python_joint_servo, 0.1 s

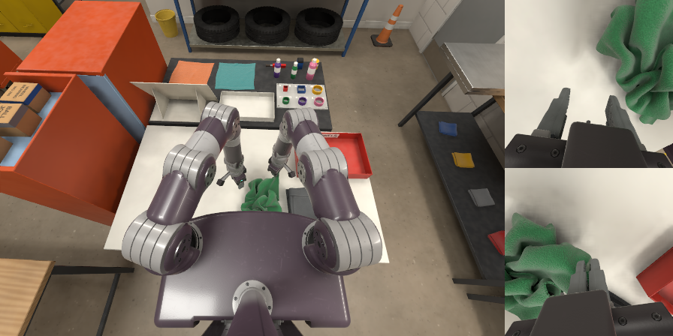R joints -10 86 3 81 2 9 -42, 455 -120 84, 1 1 -100, 76 -65 0, 7. L joints -19 80 6 94 -10 1 -27, 399 73 106, 0 0 -100, -83 -55 0, 53. Torso joints 970. Base. Head 0 63. Camera 8 0 1026, 45 0 -89, 0 -100 0
right.servo_j([-0.170, 1.510, 0.054, 1.410, 0.036, 0.158, -0.725])
right.gripper.move(0.007)
left.servo_j([-0.333, 1.388, 0.101, 1.637, -0.179, 0.015, -0.472])
left.gripper.move(0.053)
torso.move(0.970)
base.move(0.000, 0.000, 0.000)
head.move(0.000, 1.099)

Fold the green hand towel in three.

right.servo_j([-0.168, 1.497, 0.055, 1.412, -0.009, 0.171, -0.849])
